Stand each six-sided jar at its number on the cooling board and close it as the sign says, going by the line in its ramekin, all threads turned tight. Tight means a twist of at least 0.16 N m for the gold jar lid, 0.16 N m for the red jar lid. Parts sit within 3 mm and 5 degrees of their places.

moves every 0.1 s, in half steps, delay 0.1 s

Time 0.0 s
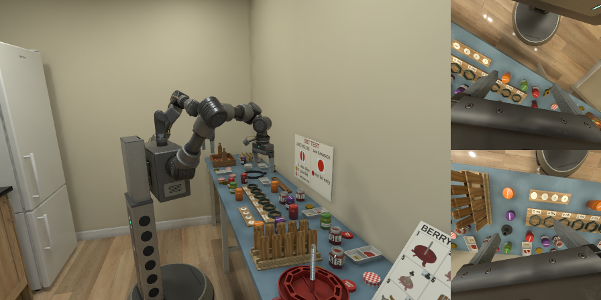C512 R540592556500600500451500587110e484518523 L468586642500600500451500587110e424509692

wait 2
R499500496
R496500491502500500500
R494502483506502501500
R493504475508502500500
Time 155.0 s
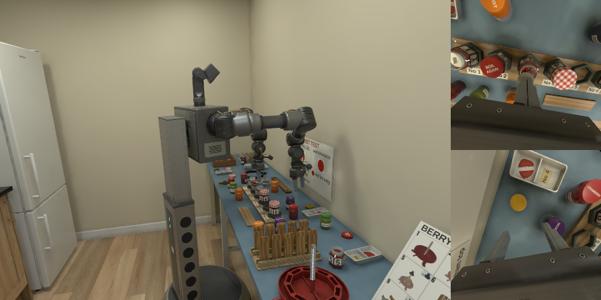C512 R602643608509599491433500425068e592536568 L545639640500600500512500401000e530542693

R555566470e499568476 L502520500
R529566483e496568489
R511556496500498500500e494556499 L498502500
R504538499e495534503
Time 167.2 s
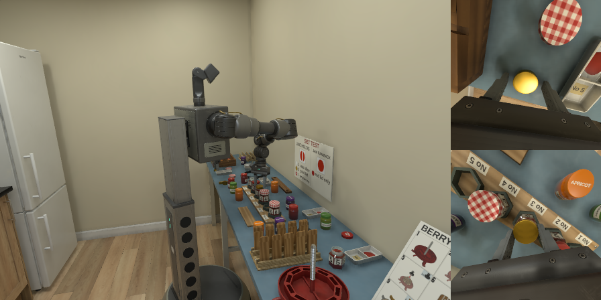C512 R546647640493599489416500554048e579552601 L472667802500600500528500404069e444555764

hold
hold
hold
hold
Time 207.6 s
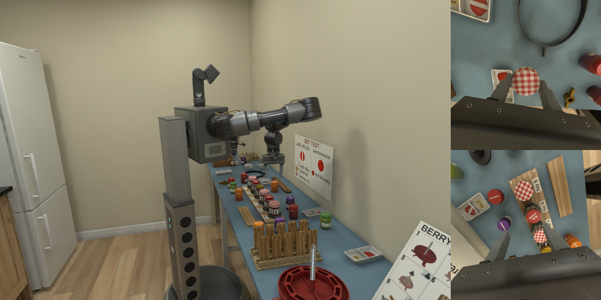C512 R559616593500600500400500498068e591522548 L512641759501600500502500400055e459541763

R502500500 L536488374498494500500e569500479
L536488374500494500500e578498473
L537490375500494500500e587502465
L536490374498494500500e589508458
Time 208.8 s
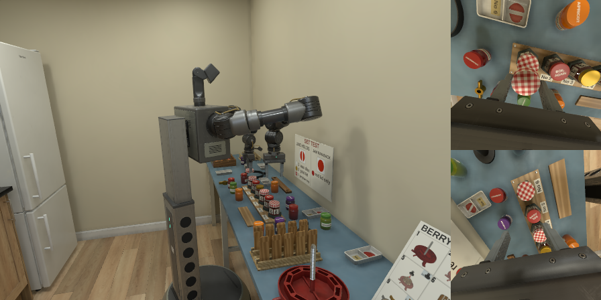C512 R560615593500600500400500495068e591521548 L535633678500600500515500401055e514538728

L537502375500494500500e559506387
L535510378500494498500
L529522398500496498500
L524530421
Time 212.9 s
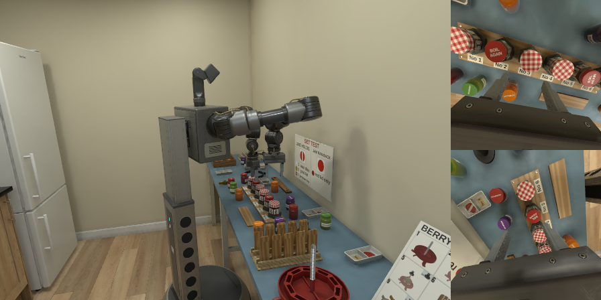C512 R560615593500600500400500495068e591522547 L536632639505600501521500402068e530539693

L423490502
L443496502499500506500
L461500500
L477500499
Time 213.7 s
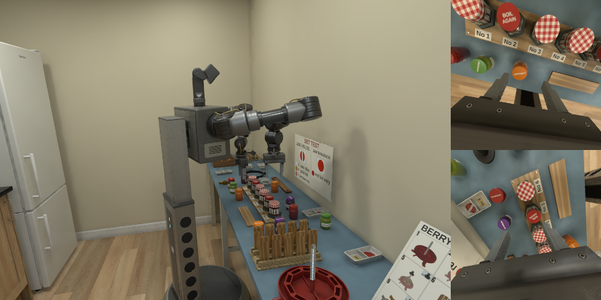C512 R560615593500600500400500495068e591522547 L519630640500600500521500402068e530535693

hold
hold
hold
hold
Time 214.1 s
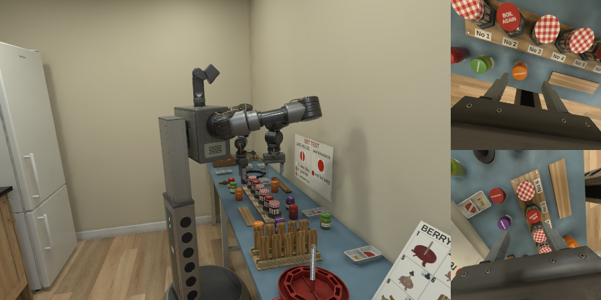C512 R560615593500600500400500495068e591522548 L519630640500600500521500402068e530535693

hold
hold
hold
hold
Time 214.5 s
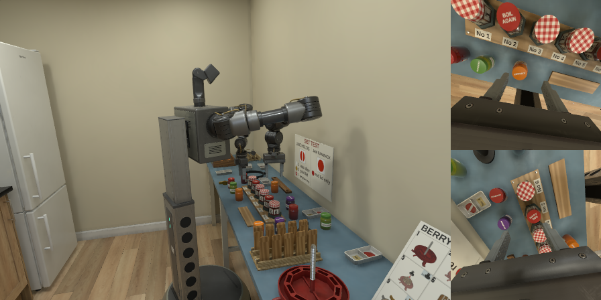C512 R560615593500600500400500495068e591522548 L519630640500600500521500402068e530535693

done
